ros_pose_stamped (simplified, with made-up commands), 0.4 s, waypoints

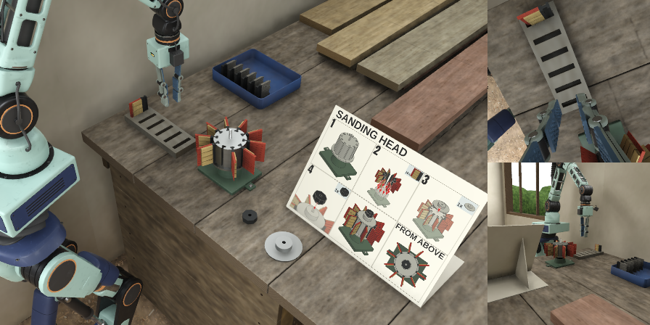R 447 -131 166, 0 2 -100, 93 -37 -1, 26. Base. Camera -578 -928 1105, 65 35 -68, 50 -87 3
pose: {position: {x: 0.4469, y: -0.1313, z: 0.1659}, orientation: {x: -0.828, y: -0.560, z: -0.005, w: 0.008}}
gripper: {position: 0.0259}
base: {forward: 0.0000, left: 0.0000, turn_left: 0.000}

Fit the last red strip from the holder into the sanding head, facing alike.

pose: {position: {x: 0.4591, y: -0.0528, z: 0.1558}, orientation: {x: -0.532, y: -0.847, z: -0.003, w: 0.008}}
